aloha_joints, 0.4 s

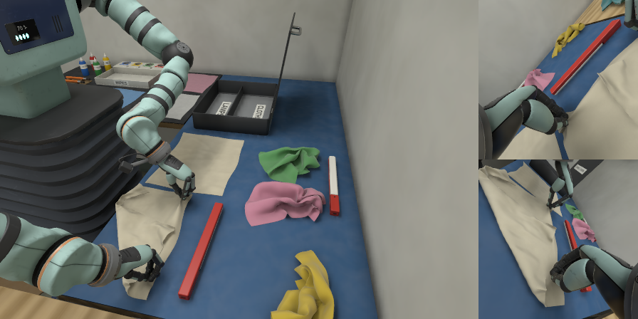R joints 66 61 -120 91 55 11 13, 399 -267 10, 3 4 -100, 54 84 4, 0, tips 12 41 101, 18 46 104, 4 47 103. L joints 54 13 -90 89 43 -97 133, 386 -42 28, 3 0 -100, -100 -3 -3, 0, tips 12 -33 104, 18 -39 105, 6 -38 105. Torso joints 355. Base. Camera 662 -528 527, -21 79 -58, 97 25 0
[0.951, 0.226, -1.567, 1.549, 0.742, -1.695, 2.315, 0.00, 0.012, -0.033, 0.104, 0.018, -0.039, 0.105, 0.006, -0.038, 0.105, 1.155, 1.073, -2.099, 1.589, 0.959, 0.198, 0.218, 0.00, 0.012, 0.041, 0.101, 0.018, 0.046, 0.104, 0.004, 0.047, 0.103, 0.355, 0.000, 0.000, 0.000]

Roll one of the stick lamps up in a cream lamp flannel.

[0.951, 0.227, -1.567, 1.550, 0.742, -1.695, 2.316, 0.00, 0.015, -0.053, 0.095, 0.016, -0.026, 0.098, 0.004, -0.032, 0.102, 1.157, 1.074, -2.101, 1.592, 0.958, 0.198, 0.221, 0.00, 0.012, 0.036, 0.105, 0.018, 0.044, 0.105, 0.004, 0.046, 0.105, 0.355, 0.000, 0.000, 0.000]
